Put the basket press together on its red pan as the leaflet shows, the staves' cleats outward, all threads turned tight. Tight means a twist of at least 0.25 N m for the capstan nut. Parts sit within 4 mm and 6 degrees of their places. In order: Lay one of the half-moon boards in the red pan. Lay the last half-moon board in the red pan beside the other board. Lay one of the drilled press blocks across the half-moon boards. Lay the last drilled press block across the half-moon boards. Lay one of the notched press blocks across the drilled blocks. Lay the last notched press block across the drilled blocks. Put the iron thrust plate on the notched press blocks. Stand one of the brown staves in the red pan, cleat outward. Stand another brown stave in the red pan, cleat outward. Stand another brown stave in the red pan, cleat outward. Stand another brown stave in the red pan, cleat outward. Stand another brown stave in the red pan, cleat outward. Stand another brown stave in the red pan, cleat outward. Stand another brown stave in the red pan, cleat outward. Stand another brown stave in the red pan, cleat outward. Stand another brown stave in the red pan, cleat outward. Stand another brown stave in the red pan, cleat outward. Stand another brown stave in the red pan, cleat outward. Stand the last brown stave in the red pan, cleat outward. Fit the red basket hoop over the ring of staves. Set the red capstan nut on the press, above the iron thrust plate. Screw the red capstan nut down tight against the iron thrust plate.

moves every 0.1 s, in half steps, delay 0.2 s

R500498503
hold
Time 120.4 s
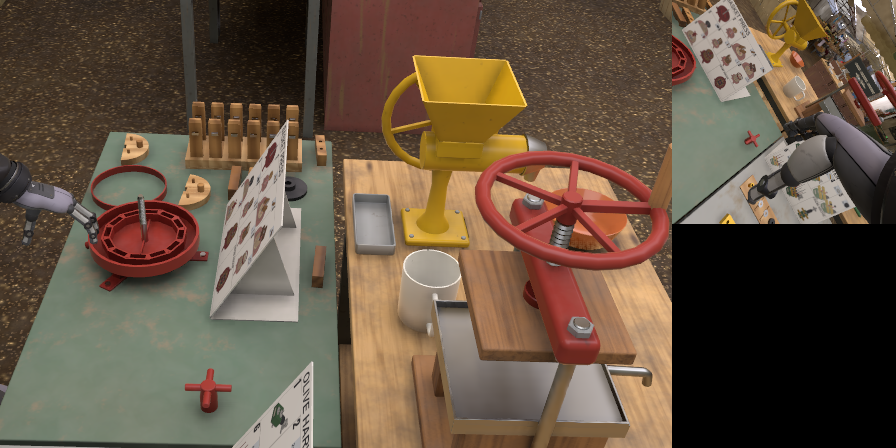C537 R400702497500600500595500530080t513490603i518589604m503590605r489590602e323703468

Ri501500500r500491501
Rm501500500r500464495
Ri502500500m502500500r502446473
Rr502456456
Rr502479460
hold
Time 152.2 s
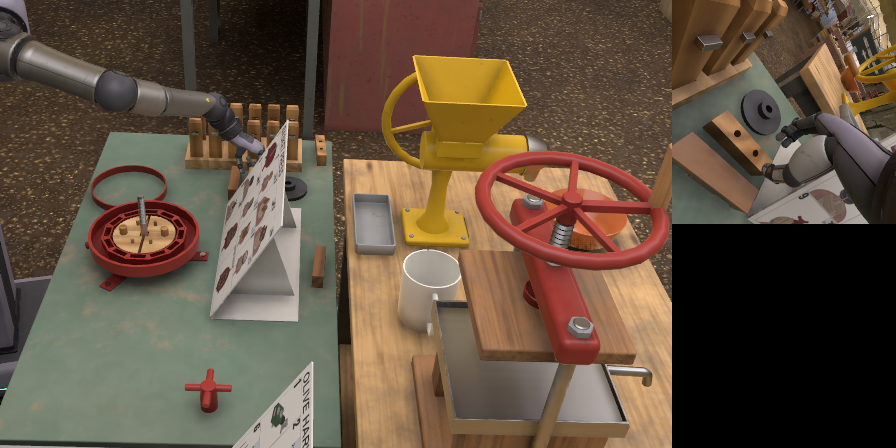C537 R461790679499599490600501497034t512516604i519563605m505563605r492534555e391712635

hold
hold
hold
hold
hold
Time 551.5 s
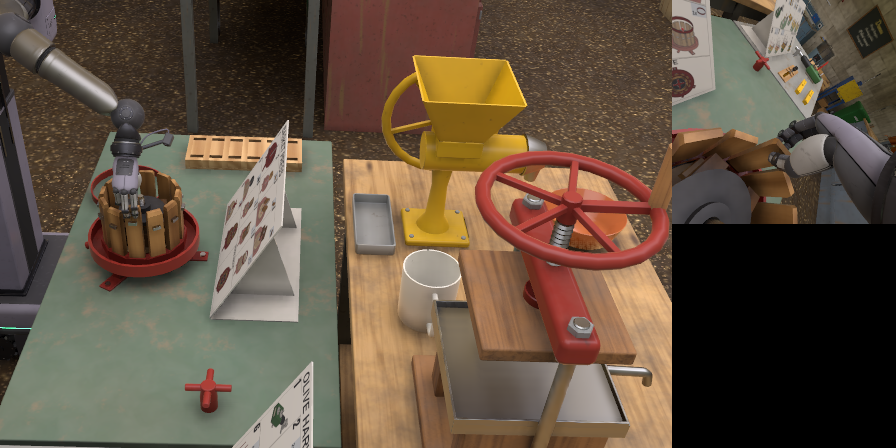C537 R405760591499600498504498400007t513532603i520552605m505552605r492536547e339685641

hold
hold
hold
R497512503
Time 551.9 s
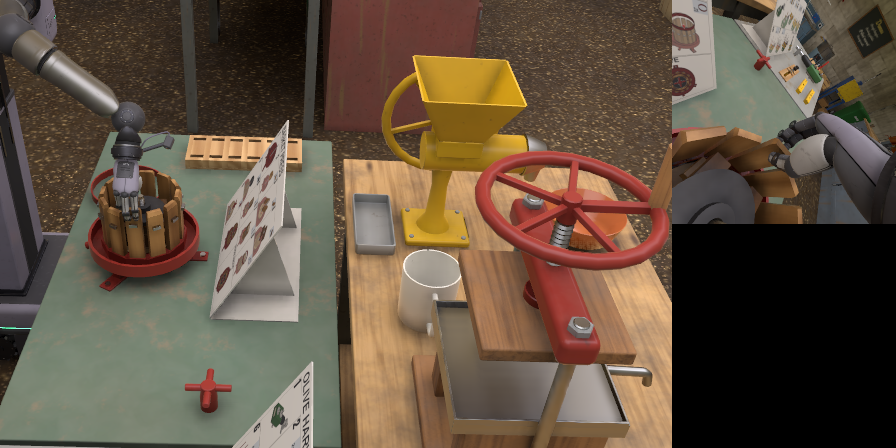C537 R405761591499600498504498400007t513532603i520552605m505552605r492536547e340685641

R497524503
R497524503
R499514501t501510496i499495498m500496498
Rt500503499i500498500m500498500
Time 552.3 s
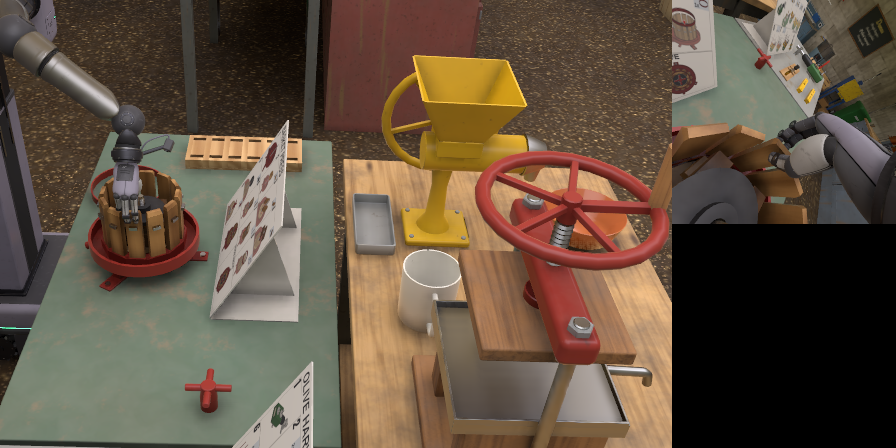C537 R405764592499600498504499400007t513532603i520552605m505552605r492536547e341686641

Rt500499500i500501500m500501500
Rt500498500i500502500m500502500
Rt500497500i500503500m500503500
Rt500497500i500503500m500503500
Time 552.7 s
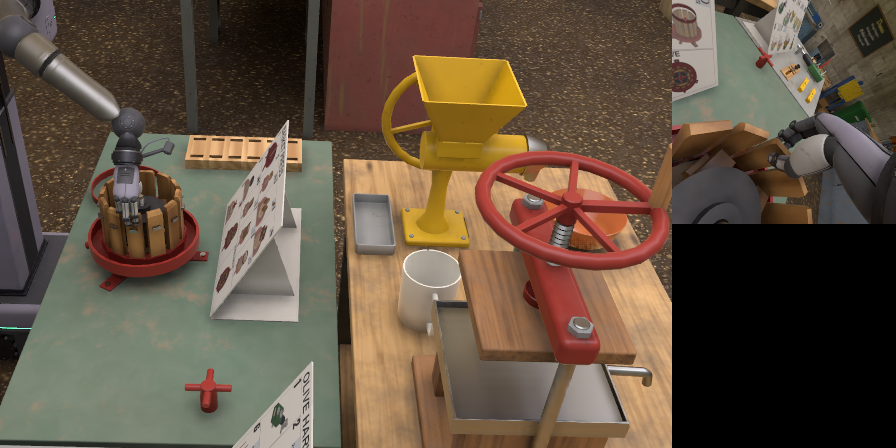C537 R405764592499600498504498400010t513530604i520553605m505553605r492536547e341686641

R500498503m500502500
Rt500495501r500499504
hold
Rt500496500r500500505
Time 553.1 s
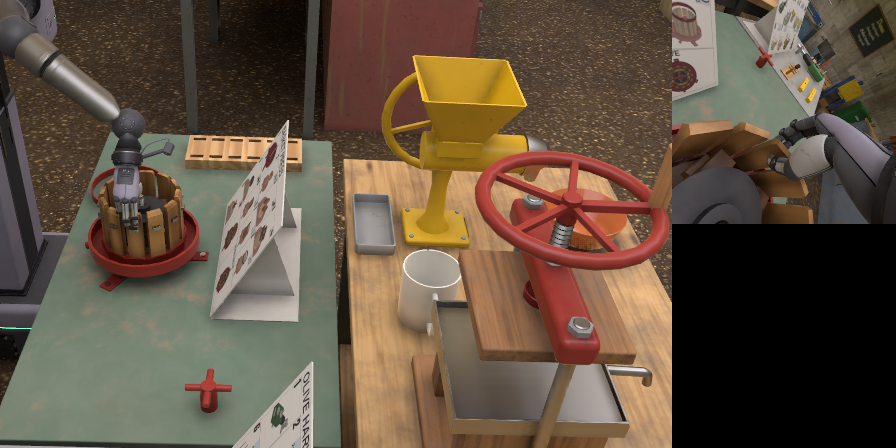C537 R405765592499600498504498400016t513527604i520556605m505556605r492535548e341686641

Rt500497500r500499505
Rm500501500
Rr500499503
hold
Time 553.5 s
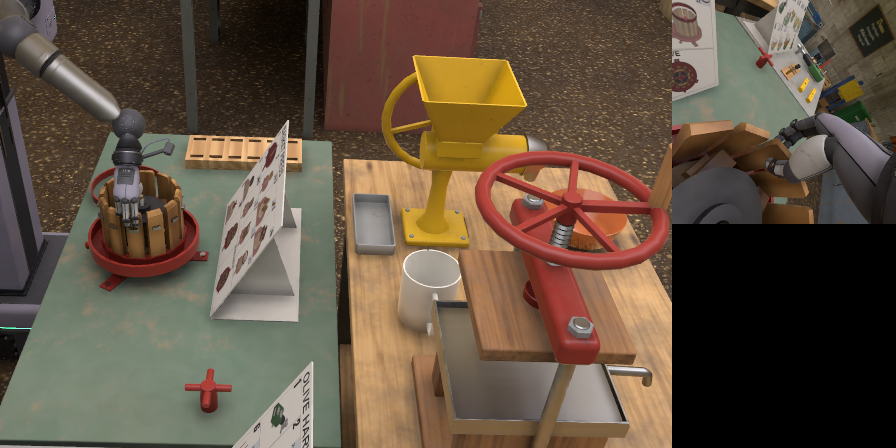C537 R405765592499600498504498400021t513523604i520556605m505556605r492534554e341686641

hold
R499478501
R499458501
R499442501
R497442503
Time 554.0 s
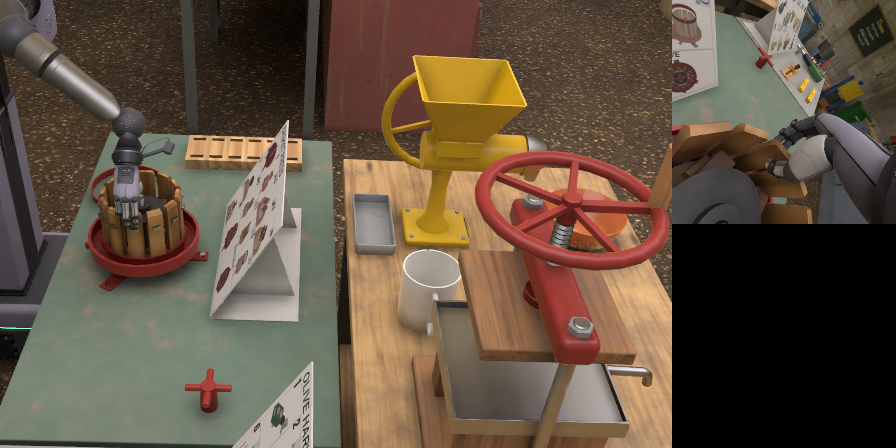C537 R405763591499600498504498400021t513522604i520556605m505557605r492534555e341686641

R498458504
hold
hold
hold
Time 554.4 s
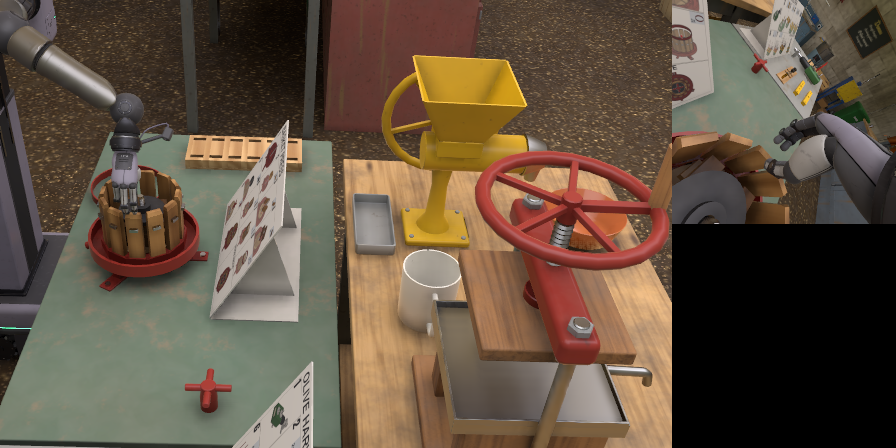C537 R405755592499600498504498400021t513522604i520556605m505557605r492534555e337683640

hold
Rt500499501i500502501
Rt500492501i500510502m500505501r500499504
Rt500481502i499521502m500516503r499501521
R499498501t500473499i498525499m499526501r498523542
Rt500475498i498523497m498526500r498546542
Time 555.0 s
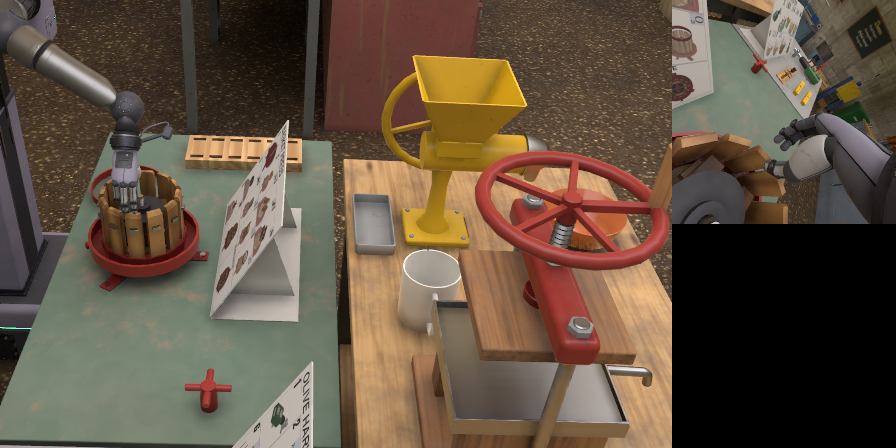C537 R405755592499600498504498400030t513518605i520562607m505559605r492533558e337683640

Rt500484497m499518498r499554525
Rt500492498r500534506
Rr500517498
Rr500507499
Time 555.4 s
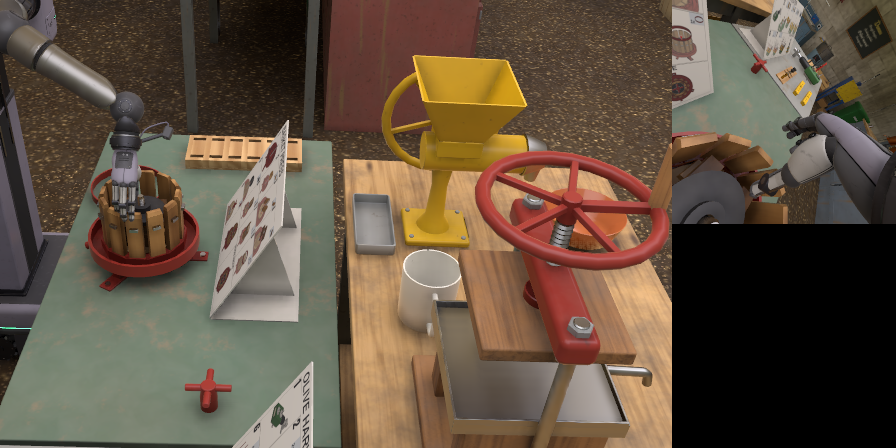C537 R405755591499600498504498400080t513491604i518589604m504588606r490579604e337683640

hold
Rr500502500
hold
R498488507t500506501i500495501m500495500r500495500
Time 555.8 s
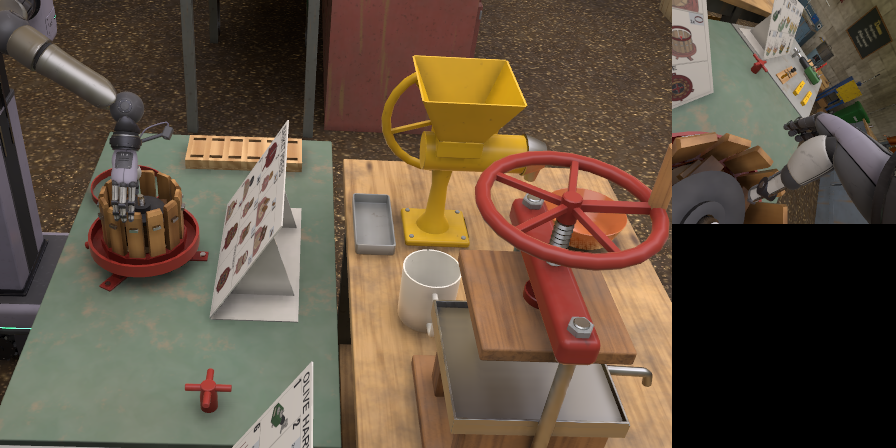C537 R405755591499600498504498400080t513490603i518589604m504589605r490590602e337683640

R499472514500502500500
R500464538t500509501i500493501m500489500r500489500
R499466576503502500500t500507501i500494500m500496500r500496500
R499478615506502500500t500512500i500488500m500489500r500490500
R496488641508502500500t500503500i500499500m499500500r500495500
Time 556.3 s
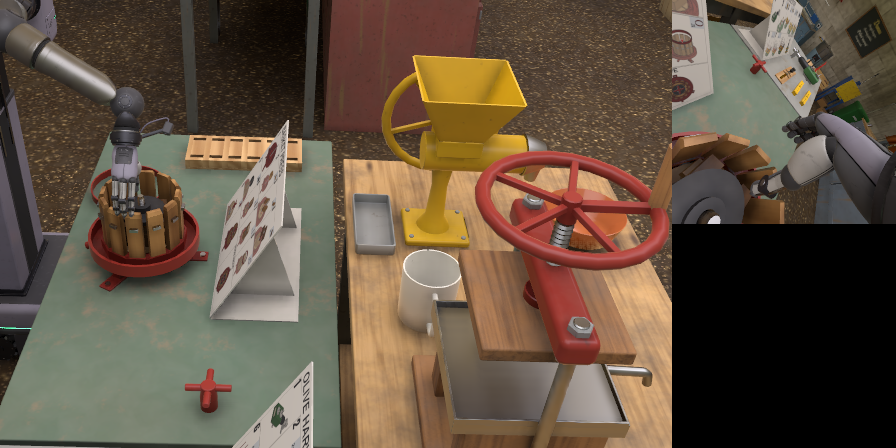C537 R405751595499600499503499400072t513497604i518582605m504581605r490582603e335681640

R493490653510504502500t500507500i500498500m500498499r500494500
R486490656513506502500t500505500i500494500m500495500r500497500
R476486657517506501500t500512500i500489500m500488500r500489500
R463482653521508500500t500511500i500489500m500488500r500489500
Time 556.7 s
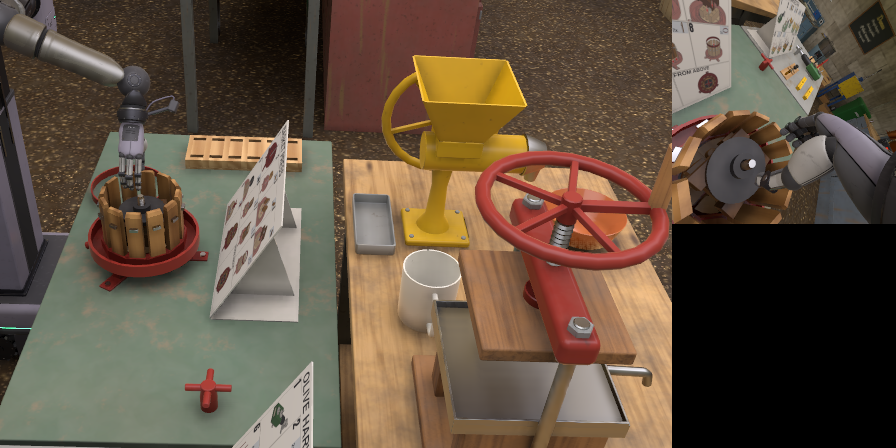C537 R405749617499600503502503400059t513505605i518577606m503578605r490575603e333676641

R450498638524508500500t500510500i500488500m500488500r500489499
R438532616524508500500t500501500i500499500m500499500r500495499
R431572590520508501500t500507498i500495499m500497499r500495500e471544477
R429606562514506501500t500501500i500498500m500498500
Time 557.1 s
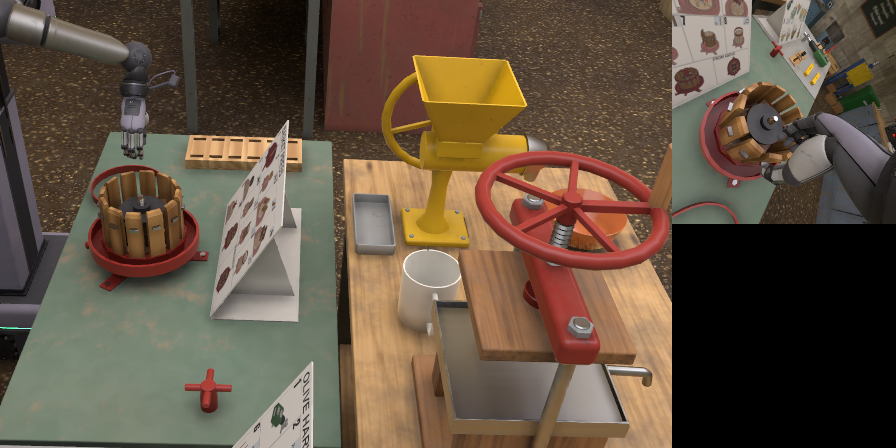C537 R399747641500599513498513401033t513517605i518562606m504563605r490563602e330675640

R430628539511504501500t500505499i500494499
R432640524t500500501i500498500m500498500
R436644515506502500500t500502500i500498500e501556489
R439646513t501508498i500495499m500497499e513554494
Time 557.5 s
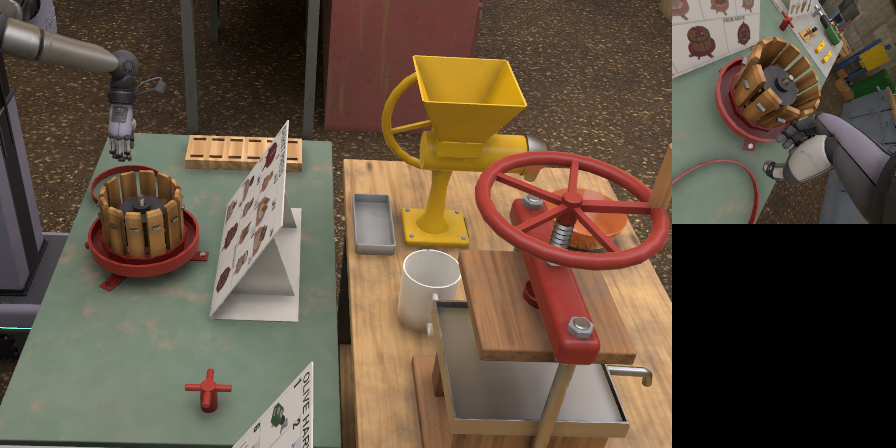C537 R388765651501598521495521402027t513520604i518559605m504561605r490559602e327685637

R446634509t500502500i500499500m500499500e523544498
R459616505t500498500i500501500m500498500
R474586505501500499500t499495501
R487550504
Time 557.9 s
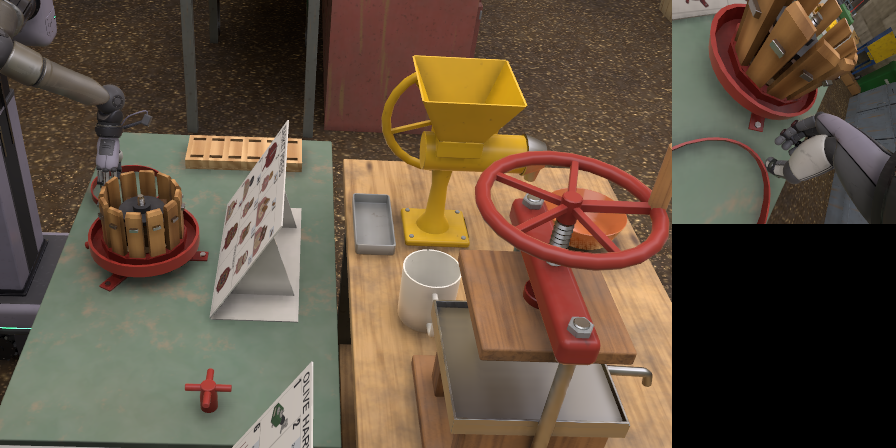C537 R379788653501597523494523403021t513524604i518556605m504560605r490559602e330692636

hold
hold
hold
hold
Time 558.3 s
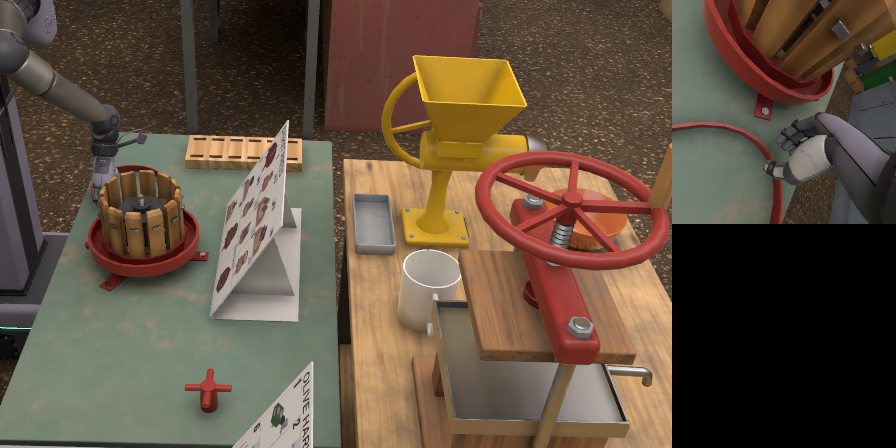C537 R376796653501597524494524403025t512520604i518558605m504559605r490559602e334693637

R499510501t500503500i500499500r500499500
R500518503t501511498i500495499m500498500r500498500
R500526503t501506499i500498500m500499500
R500528503t501515496i499492498m500495499r500498500
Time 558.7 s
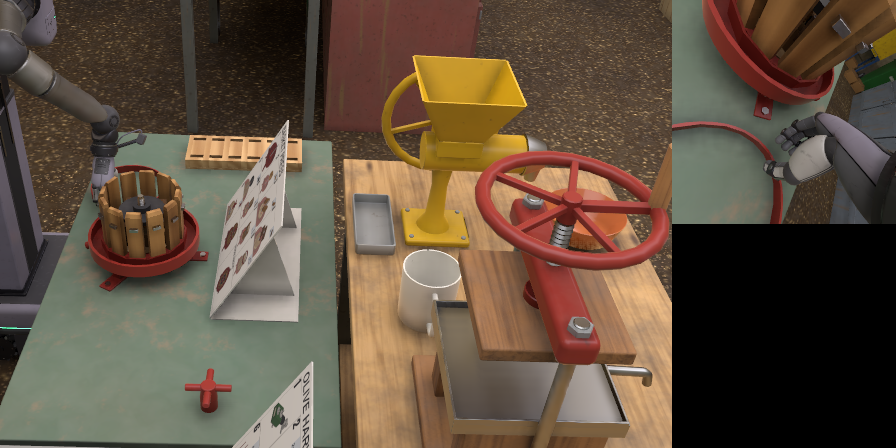C537 R376797653502597524494524403025t512520604i518558605m504559605r490559602e334694638

R499530501t500499500i500501500m500499500
R499528501t500507498i500496499m500497499
R500520503t499490503i500504502m500501501
Rt499492502
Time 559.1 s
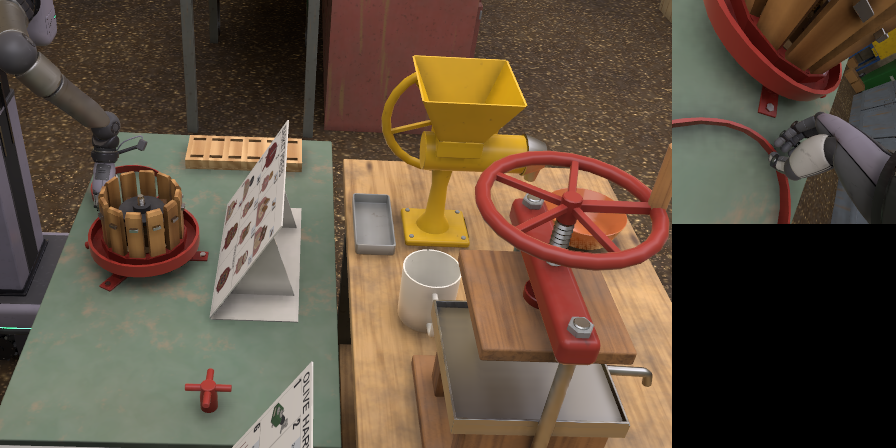C537 R376802653501597524494524403010t513531602i517553604m504555604r490557602e340695640

Ri500503501
Rt500502501i500498501m500497501r500495500
Ri500496500m500495500
Rt500505500m500495500r500494500
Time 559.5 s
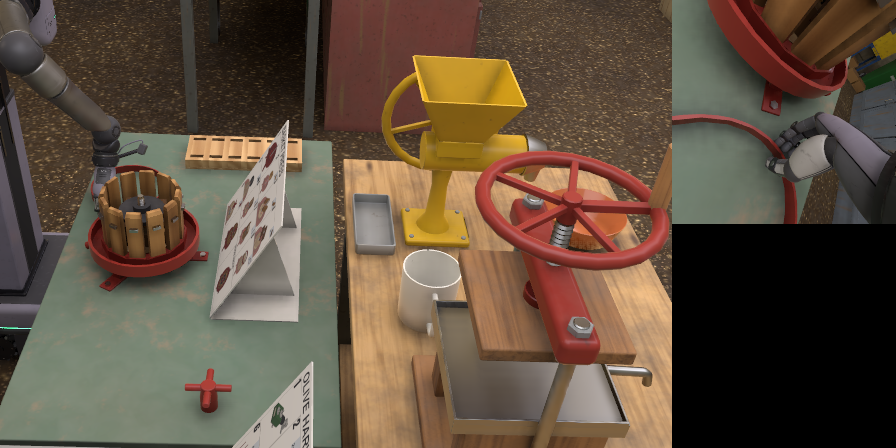C537 R376804653502597524494524403018t512524604i517554605m504556605r490556602e342695640

Rt500506500i500495500m500494500r500494500
Rt500506500i500496500m500495500r500494500
Rt500505500i500496500m500495500r500494500
Rt500506500m500494500r500494500
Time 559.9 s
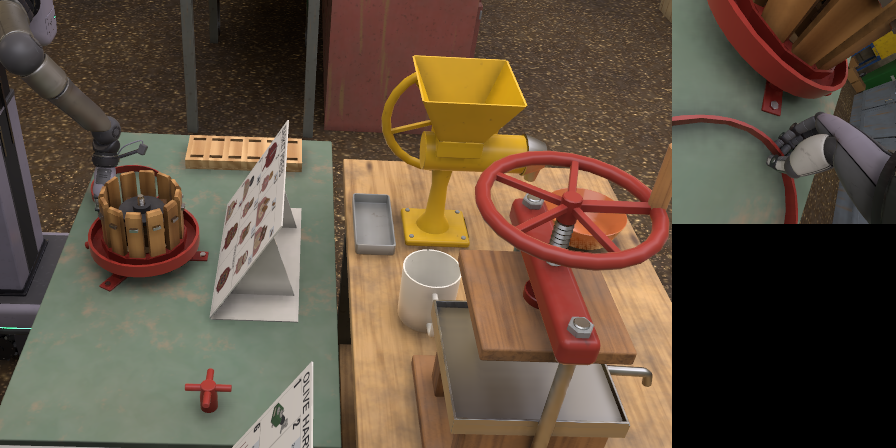C537 R376804653502597524494524403006t513530605i517548605m504549606r490549603e342695640

Rt500504500i501500500m500497500r500495500
Rt501513495i500493497m500498498
Rt504528484i499484492m500494495
Rt507538471i498476486m501489492
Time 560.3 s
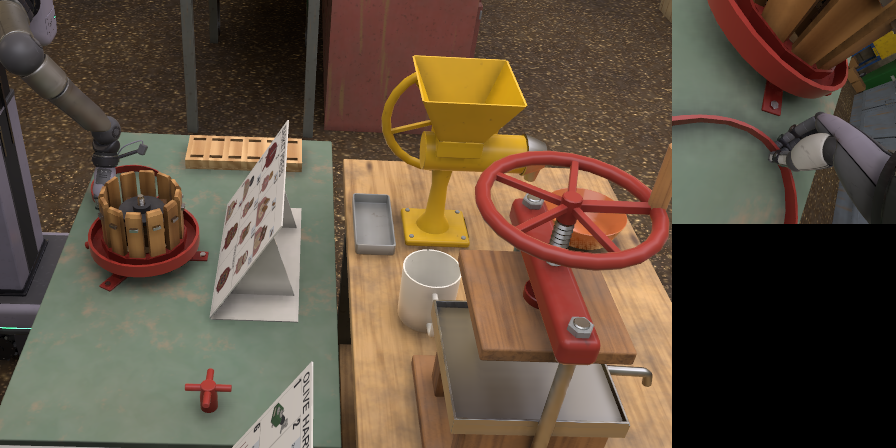C537 R376804653502597524494524403000t513534605i518547605m504545606r490542603e342695640

Rt506537472m501489493
Rt505537473i497476486m500488493r500499500
Rm497486493
hold
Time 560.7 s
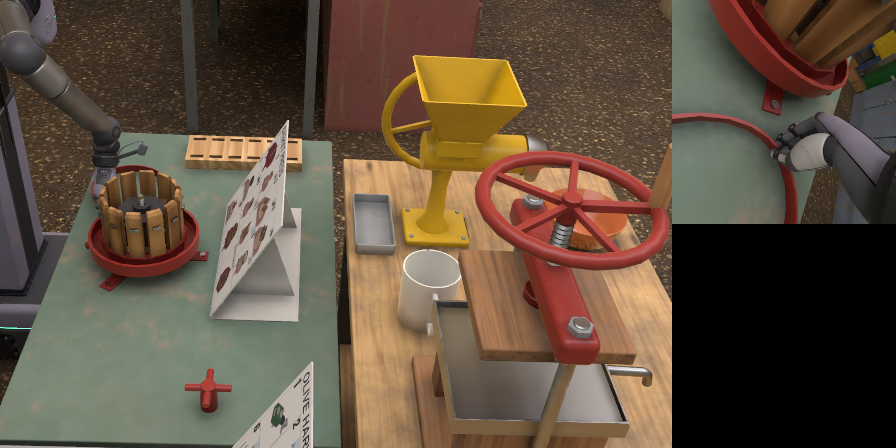C537 R376804653501597524494524403000t515537604i518545605m507546604r490541603e342695641

R499492501
R499480501
R500464500
R500448500
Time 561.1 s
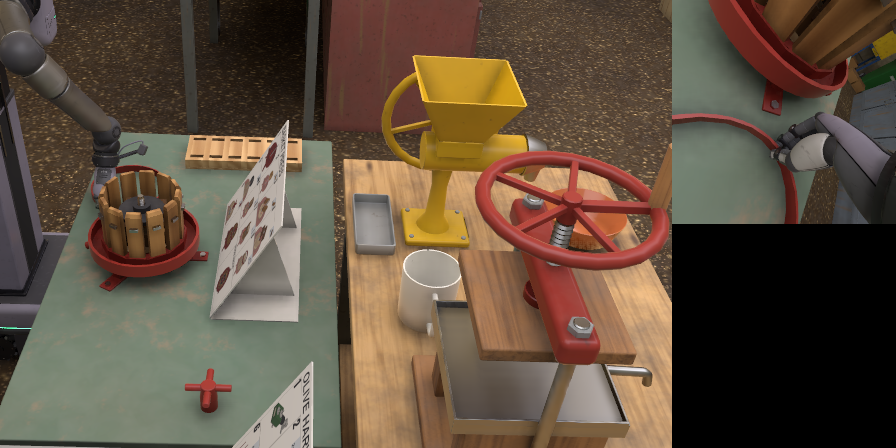C537 R376804653501597523494524403000t514537604i517545604m505545605r490541603e341695640

R499436501e428498474
R500432503e427502477
R500442506e445502485
R500464506
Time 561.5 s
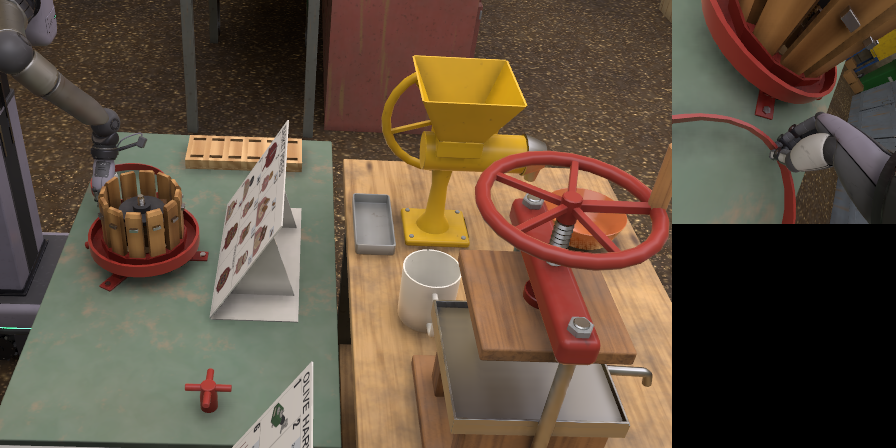C537 R376796653501597523494523403000t514536604i517545604m505545605r490541603e332693637

hold
hold
hold
hold
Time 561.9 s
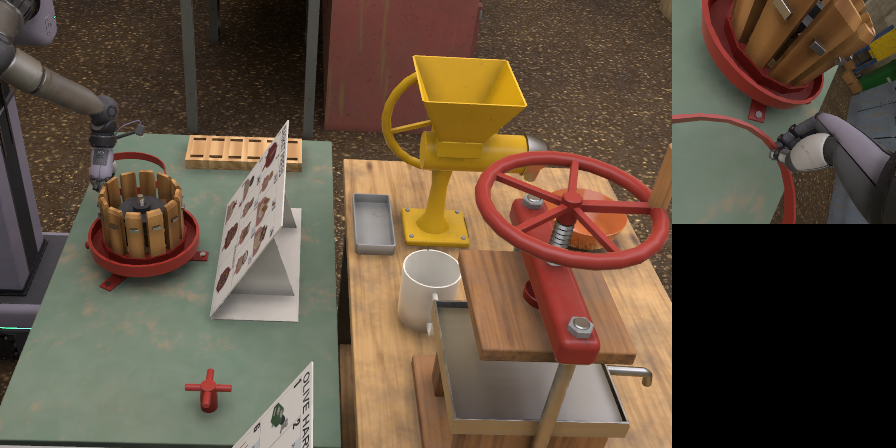C537 R376790653501597523494523403000t514536604i517545604m505545605r490541603e328693636

hold
hold
R503498503
R504500504
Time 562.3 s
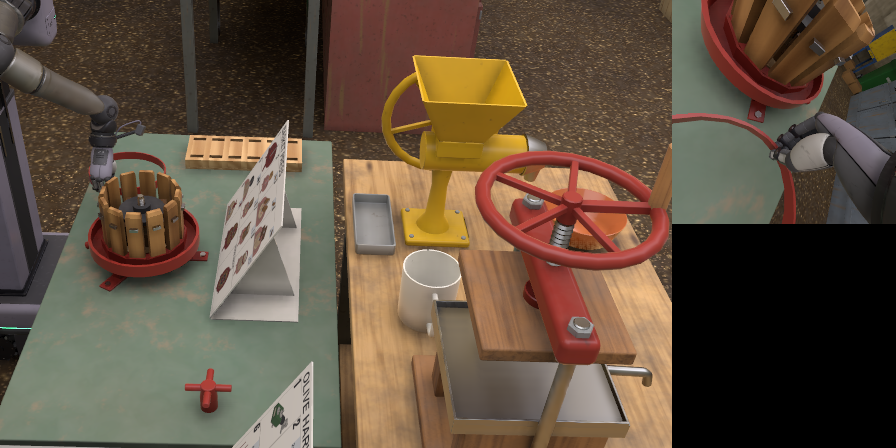C537 R376790653501597523494523403000t514536604i517545604m505545605r490541603e328693636

hold
hold
hold
hold
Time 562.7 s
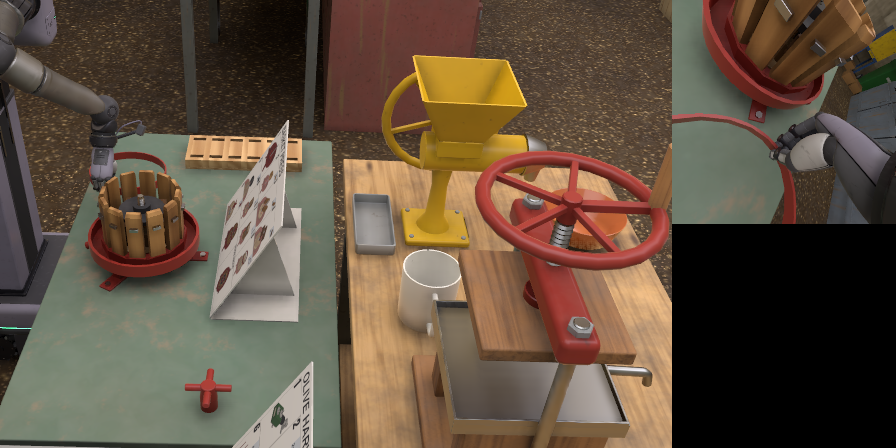C537 R376790653501597523494523403000t514536604i517545604m505545605r490541603e329693636

R503466503503500500500e503468506
R506434503e502432511
R524398502e513392526
R547376501e514386533
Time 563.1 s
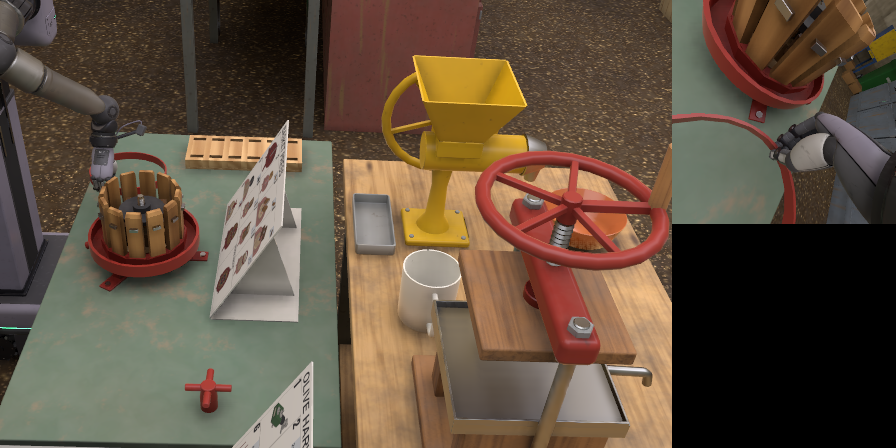C537 R377788653501597523494524403000t514536604i517545604m505545605r490541603e329689637

R571364500504502499500
R589360500
R596366483
R595374459506500500500
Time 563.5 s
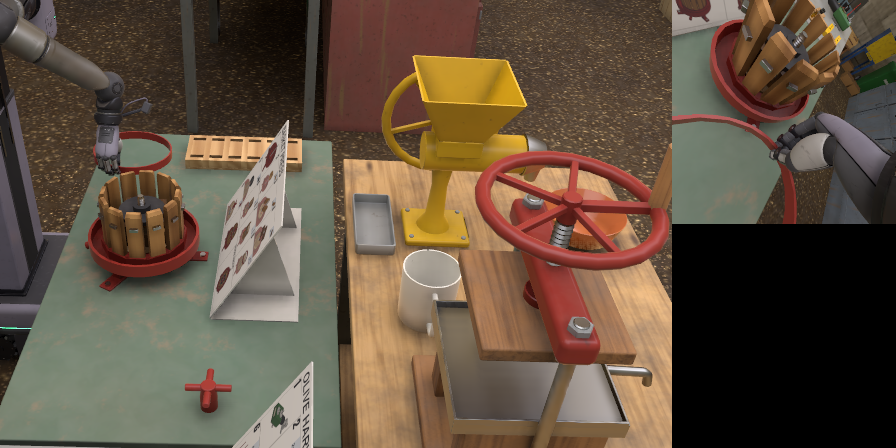C537 R385769653501597524494524403000t514536604i517545604m505545605r490541603e331673642

R579400420507500499500
R556432384
R531464356
R512486338503500497500
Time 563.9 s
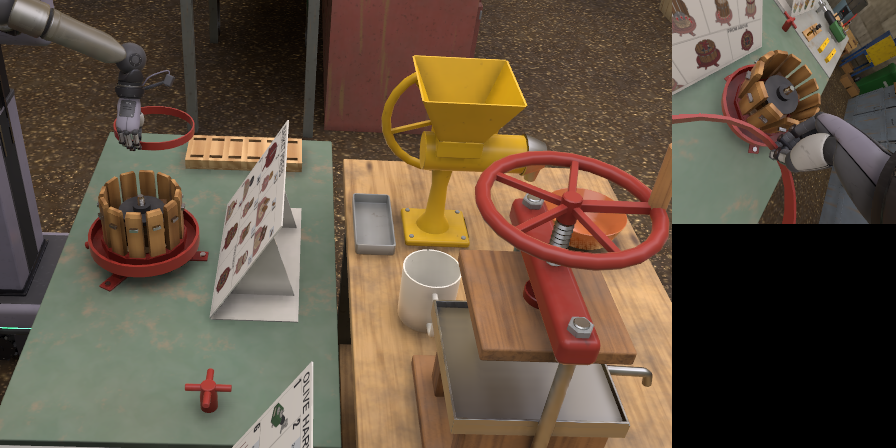C537 R399750645501596526493526404000t514536604i517545604m505545605r490540603e332669643

R499496333
R492498331503500497500
R488496335
R485492338
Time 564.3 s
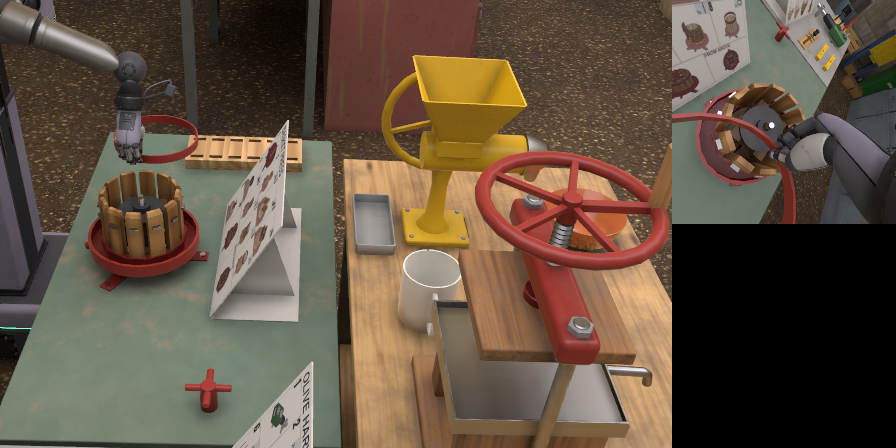C537 R402747619502596528494528404000t514536604i517545604m505545605r490540603e330675640

R485500368501500499500
R487510406
R490514447
hold
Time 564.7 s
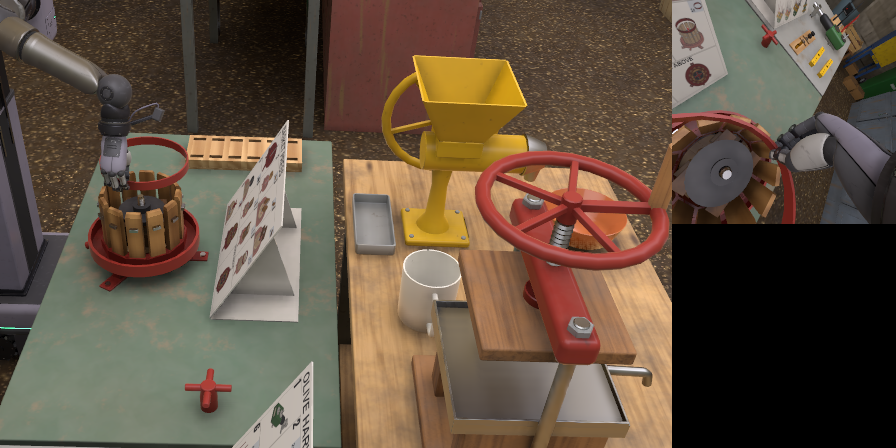C537 R400747594503595530494530405000t514536604i517545604m505545605r490540603e335682640

hold
R497498500
hold
hold
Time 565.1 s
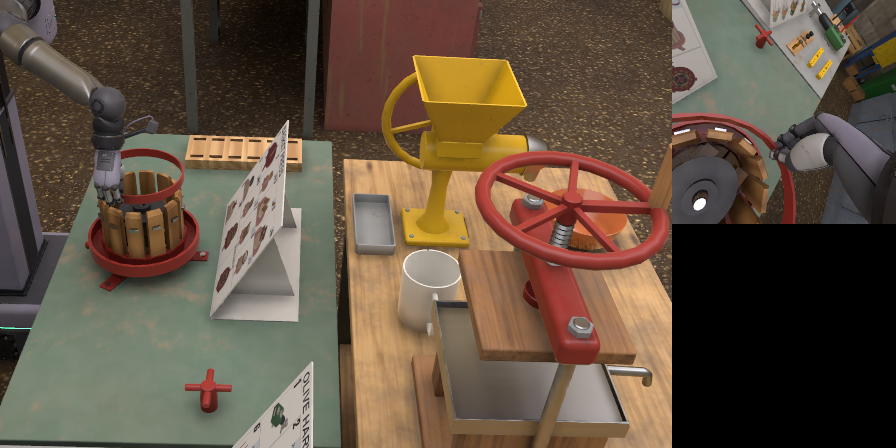C537 R399749589503596529494530405000t514536604i517545604m505545605r490540603e337683640

hold
R498496504
R498496504503500500500
R498498504
R498506504
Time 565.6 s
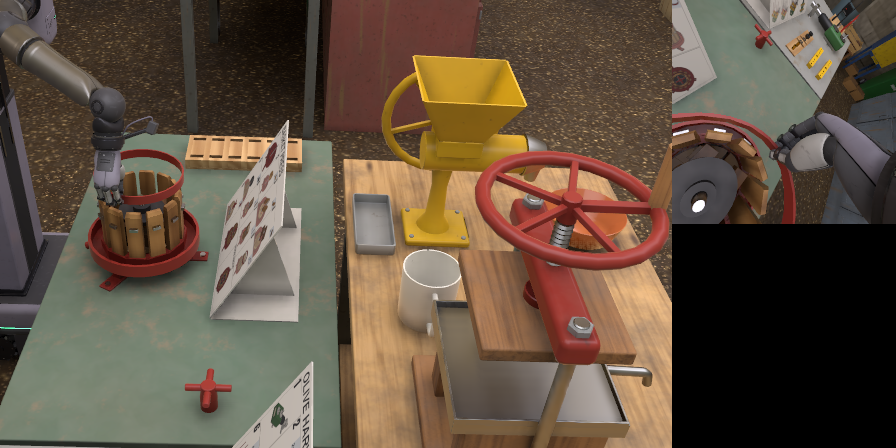C537 R399749589503596529494529405000t514536604i517545604m505545605r490540603e337683640

R498512504
R496518504503500497500t504537474i498477487m499486492
R496522504
R496522504
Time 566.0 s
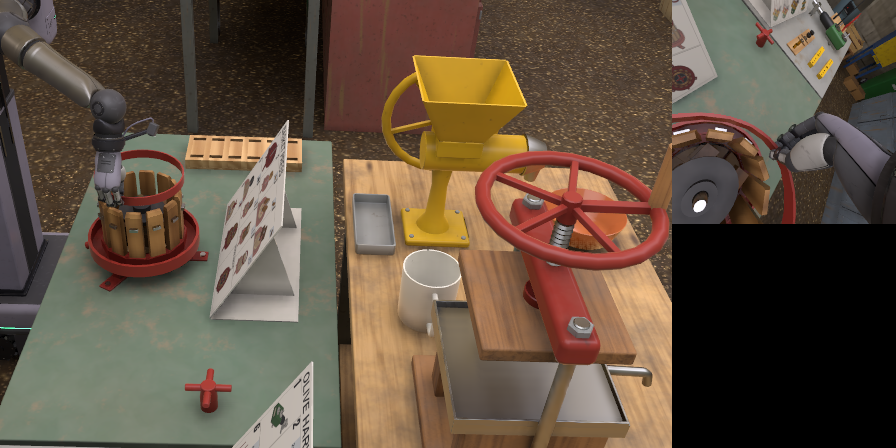C537 R399751589503595530494530405000t514536604i517545604m505545605r490540603e337684640

R497522506
R498522504501498499500
R498522504
R497524503
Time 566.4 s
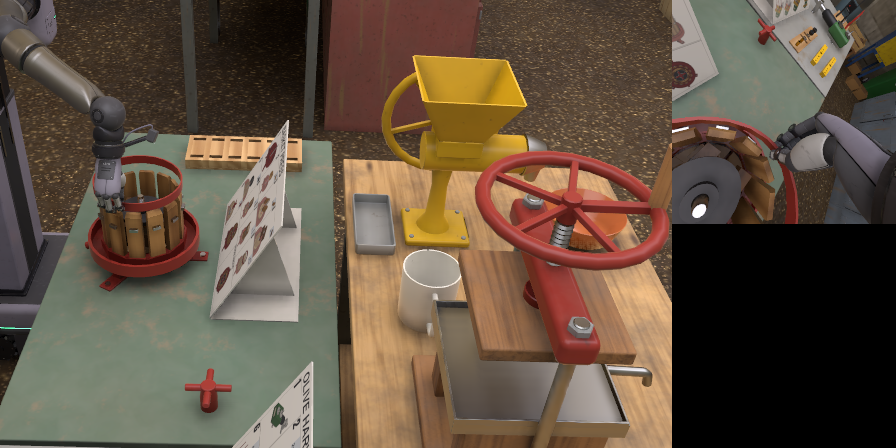C537 R399755589503595530494531405000t514537604i518546605m504545605r490541603e338686640

R497522503
R497522503
R498518504
R498512504
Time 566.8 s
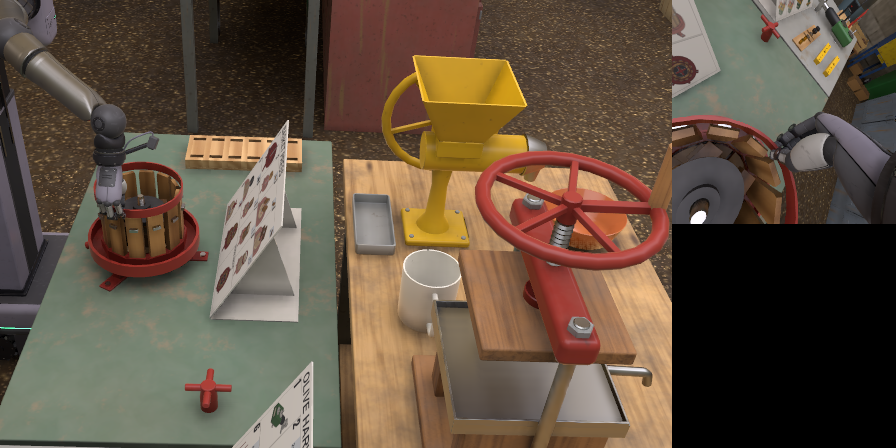C537 R399760589503595531495531405000t514537604i518546605m504545605r490541603e339687640

hold
hold
hold
hold
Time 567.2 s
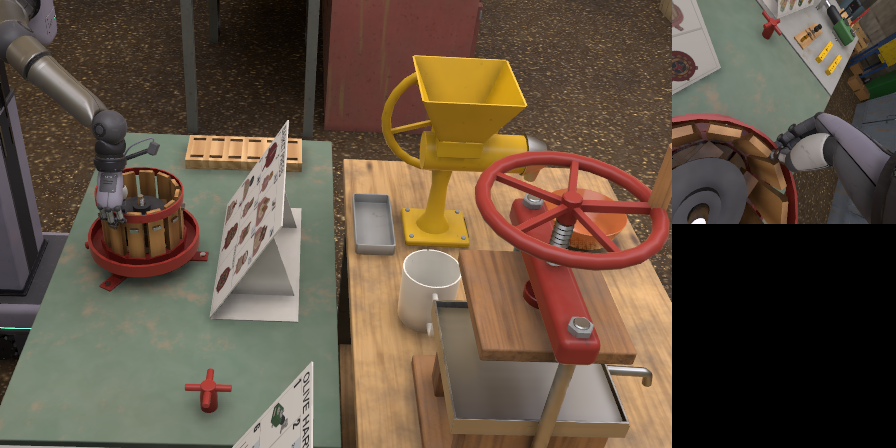C537 R399762589503595530495531405000t514537604i518546605m504545605r490541603e339688640

hold
R496494504503500500500
hold
R496492504
R496494504
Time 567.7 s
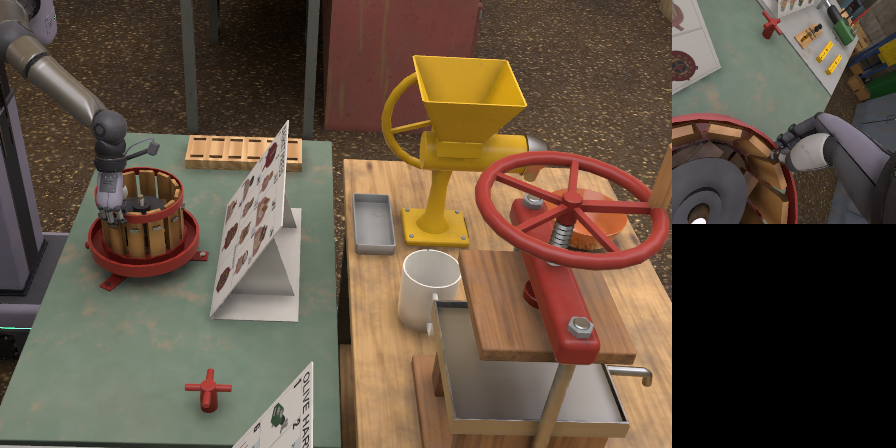C537 R399762589503595531495531405000t514537604i518546605m504545605r490541603e339688640

Rt503537474r500499499
hold
hold
R497500503501502499500
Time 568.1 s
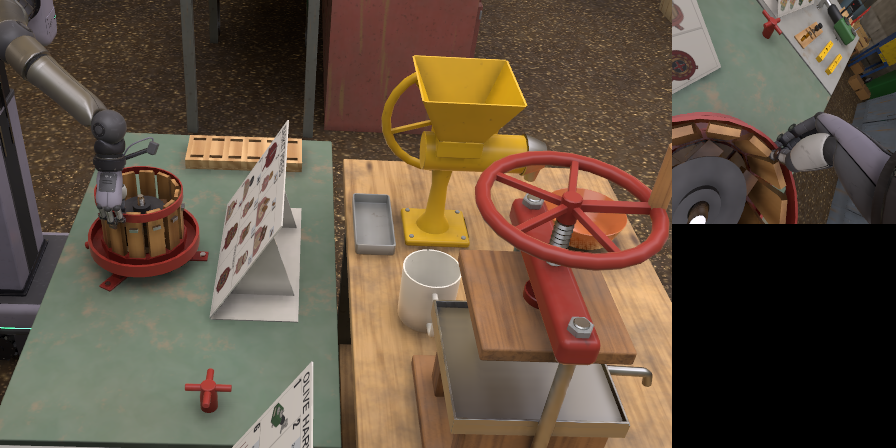C537 R399762589503595531495531405000t513537604i518546605m504545605r490540602e339688640

R497506503
R497512503502504496500m501487493r501493496
R497514503
R496516504502504496500
R496514504502504496500m503490495r501498499
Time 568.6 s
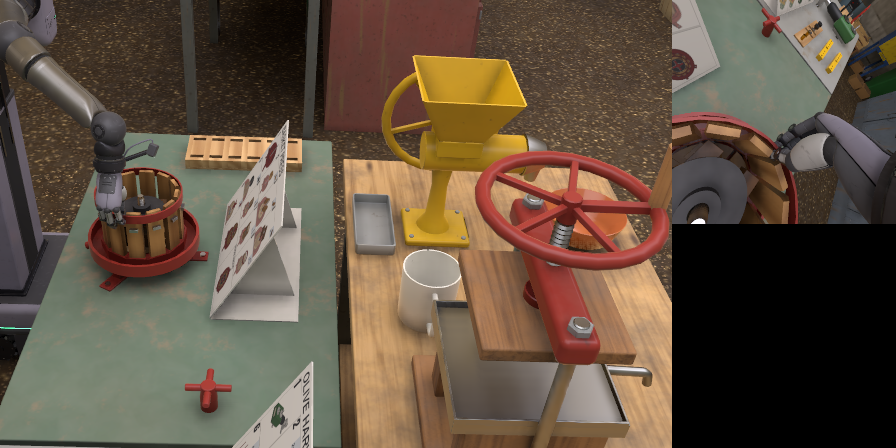C537 R399764589505595531494531405000t513537604i518546605m502544604r489539601e339689640

Ri497476486m503491495r501501500
R497502503
Rm503490494r501497498
hold
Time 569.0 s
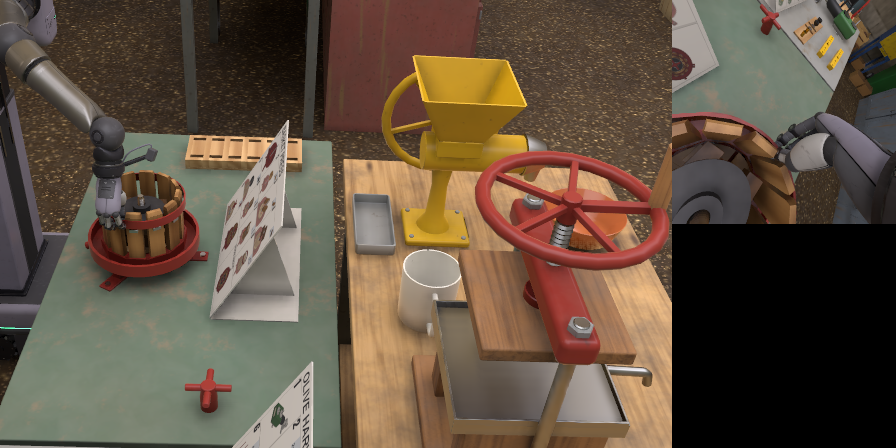C537 R399766589507595531493532405000t514537604i518546605m502544604r490539601e339690640

hold
R500498503500500500500t501529483i498482491m501491495r500498499
Rt500511496i499493498m501497499r500499500
Rt500499500i500501500m500501500r500501500
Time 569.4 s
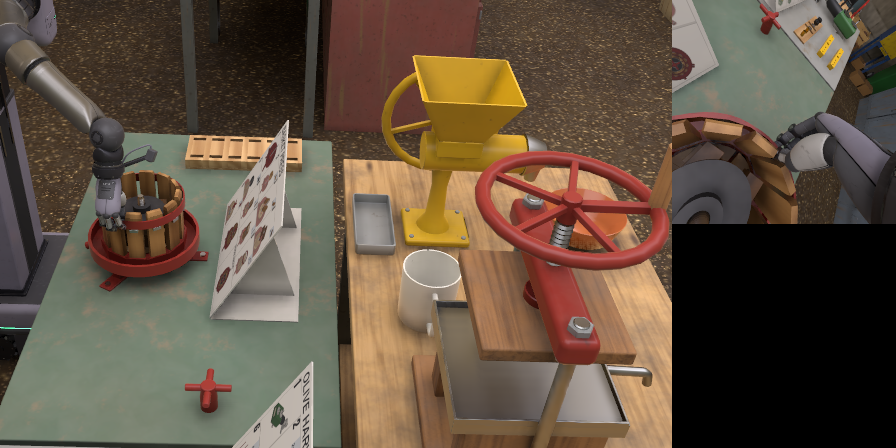C537 R398766589507595531493532405000t514537604i518546605m503544604r490538600e339690640

Rt500498500i501502500m501503500r500503500
R497498500t500498499i501503499m500504500r500504500
Rt500497499i501504500m500505500r500505500
R497498500t499493500i500506500m500505501r500509501
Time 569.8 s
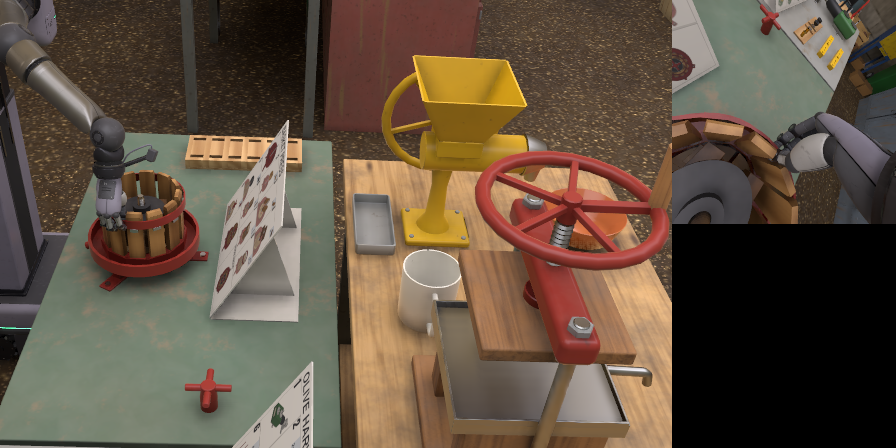C537 R399766589507595531493532405000t514534604i518548605m503546604r490540600e339690640

R497498500499500499500t499492501i499504501m500504501r500509501
Rt498492501i499501501r499508501
R499498501i499499500m501501500
Rt499496500m501501500
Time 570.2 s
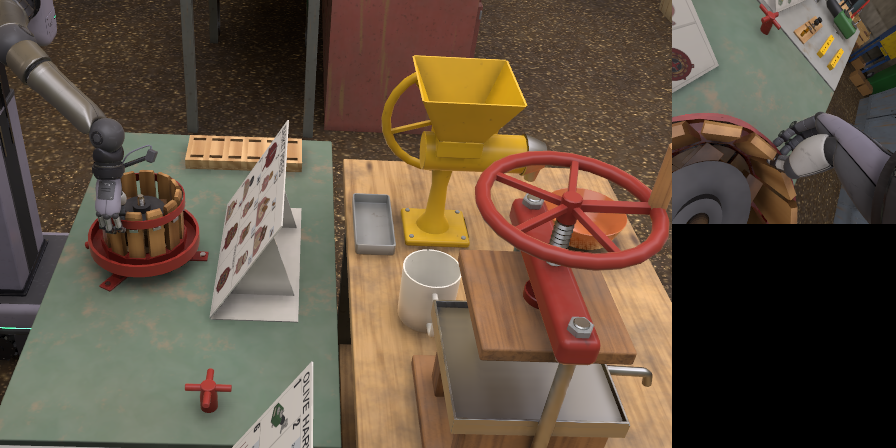C537 R399766589507595531493531405012t513527604i518553605m503551605r490549601e339690640

Rt499497500
hold
Rt498499500
R497484503
R497460503t498500500
